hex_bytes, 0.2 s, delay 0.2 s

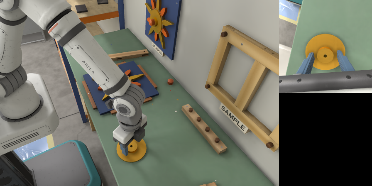R -28 616 372, -1 100 0, 61 0 79, 56. Camera 639, 0 70 71, 100 0 0

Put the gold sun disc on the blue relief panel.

7FD80A806800800800DB1
